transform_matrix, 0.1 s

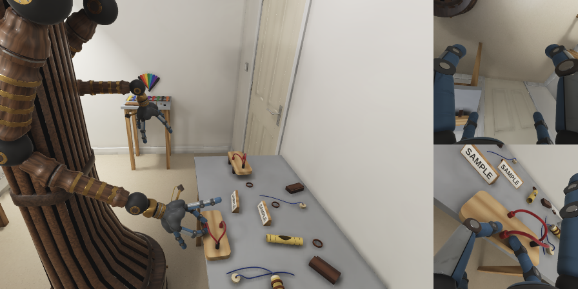R 477 -222 38, 89 -2 -45, -3 -100 -2, 26, tips 0 -23 179, 142 0 161, 0 23 179, -145 0 159. L 238 425 190, 23 26 -94, -87 48 -8, 195, tips 0 110 179, 110 0 179, 0 -110 179, -110 0 179. Base. Camera 380 -902 757, 16 88 -45, 99 -15 6
right matrix: 0.452 -0.034 0.891 0.477 -0.035 -0.999 -0.020 -0.222 0.891 -0.023 -0.453 0.038; gripper: 0.026; thumb: 0.000 -0.023 0.179; index: 0.142 0.000 0.161; middle: 0.000 0.023 0.179; ring: -0.145 0.000 0.159
left matrix: -0.434 -0.871 0.230 0.238 -0.837 0.484 0.255 0.425 -0.334 -0.081 -0.939 0.190; gripper: 0.195; thumb: 0.000 0.110 0.179; index: 0.110 0.000 0.179; middle: 0.000 -0.110 0.179; ring: -0.110 0.000 0.179
base: 0.000 0.000 0.000

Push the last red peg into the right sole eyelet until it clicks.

right matrix: 0.623 -0.073 0.779 0.479 -0.058 -0.997 -0.047 -0.221 0.780 -0.016 -0.625 0.040; index: 0.147 0.000 0.157; ring: -0.146 0.000 0.157
left matrix: -0.434 -0.871 0.228 0.238 -0.837 0.484 0.256 0.425 -0.333 -0.080 -0.939 0.190
